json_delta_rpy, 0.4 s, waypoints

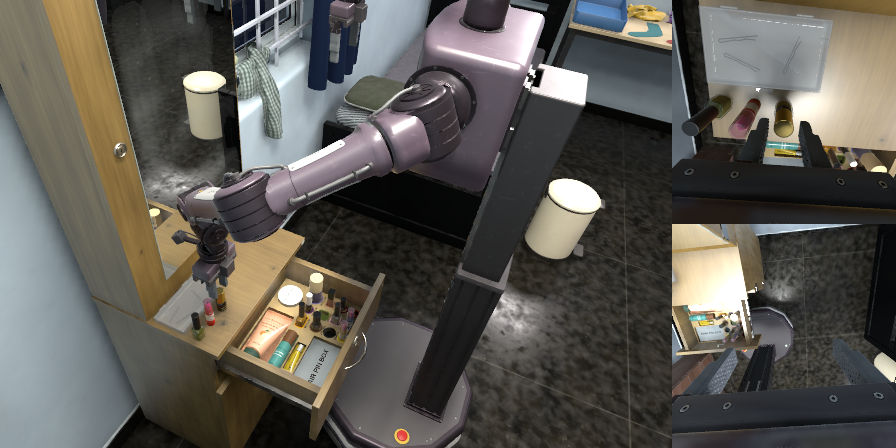R 392 -208 1242, 0 0 -100, 0 -100 0, 110. L 467 297 798, 0 0 -100, 1 -100 0, 34. Base. Camera -35 886 1730, 25 -69 -68, -91 -41 8

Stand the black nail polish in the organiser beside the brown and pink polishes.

{"right": {"position": {"x": -0.1, "y": -0.2, "z": -0.1}, "rotation": {"roll": 0.0, "pitch": -0.1, "yaw": 0.0}}, "left": {"position": {"x": 0.0, "y": 0.3, "z": -19.8}, "rotation": {"roll": 0.0, "pitch": 0.2, "yaw": -0.5}}, "base": {"forward": 0.1, "left": 0.0, "turn_left": 0.0}}
